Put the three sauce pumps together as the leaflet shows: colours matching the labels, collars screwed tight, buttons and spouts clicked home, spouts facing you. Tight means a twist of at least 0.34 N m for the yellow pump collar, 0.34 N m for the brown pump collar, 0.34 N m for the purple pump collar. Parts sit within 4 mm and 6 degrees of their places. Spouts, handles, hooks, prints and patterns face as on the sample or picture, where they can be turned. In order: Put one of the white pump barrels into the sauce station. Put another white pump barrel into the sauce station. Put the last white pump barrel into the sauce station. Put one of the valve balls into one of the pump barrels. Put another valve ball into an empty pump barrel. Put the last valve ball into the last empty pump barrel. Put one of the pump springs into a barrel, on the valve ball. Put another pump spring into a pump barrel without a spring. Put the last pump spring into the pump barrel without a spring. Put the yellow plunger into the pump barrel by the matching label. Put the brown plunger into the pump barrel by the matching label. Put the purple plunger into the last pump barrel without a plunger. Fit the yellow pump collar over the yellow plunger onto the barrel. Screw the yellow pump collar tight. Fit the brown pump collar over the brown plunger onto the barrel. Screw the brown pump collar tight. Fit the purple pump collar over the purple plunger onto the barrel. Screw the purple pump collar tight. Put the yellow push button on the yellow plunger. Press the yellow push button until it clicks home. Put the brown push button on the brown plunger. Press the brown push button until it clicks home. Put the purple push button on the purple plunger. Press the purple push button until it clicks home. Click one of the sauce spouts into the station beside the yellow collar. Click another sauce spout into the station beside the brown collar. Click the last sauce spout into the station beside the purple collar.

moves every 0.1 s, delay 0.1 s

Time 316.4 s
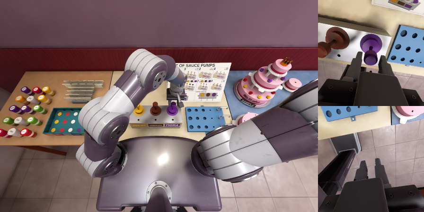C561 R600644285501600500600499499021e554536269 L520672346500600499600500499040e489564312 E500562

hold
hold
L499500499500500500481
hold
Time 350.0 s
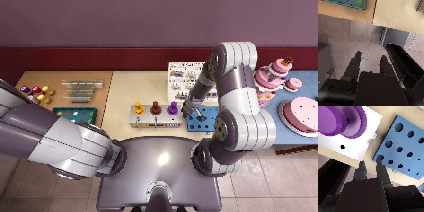C561 R546683333499600500577501564026e548559315 L393642287500600500600500499045e437534271 E500562

R552508513501481499500
R552507516501481499500
R552507518500481499500
R551508520500481499500
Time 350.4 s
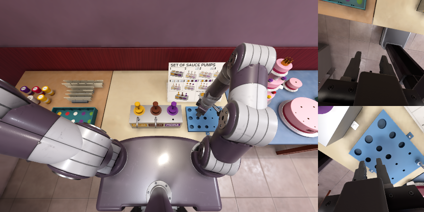C561 R567686338499600500557501582026e563563317 L393642287500600500600500499045e437534271 E500562

R549508521501481499500
R547508521501481499500
R545507521501481499500
R541507519500481499500
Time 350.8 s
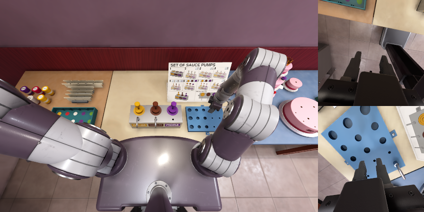C561 R587689347499600500532501595026e574570319 L393642287500600499600500499045e437534271 E500562

R537507517500482499500
R533507516501484499500
R530508515501487499500
R526509512500490499500
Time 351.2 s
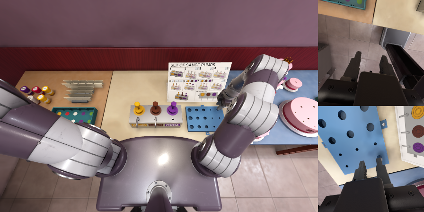C561 R602692354499600500508500600026e582578321 L393642287500600499600500499045e437534271 E500562

R520510509500494499500
R511507505
hold
hold
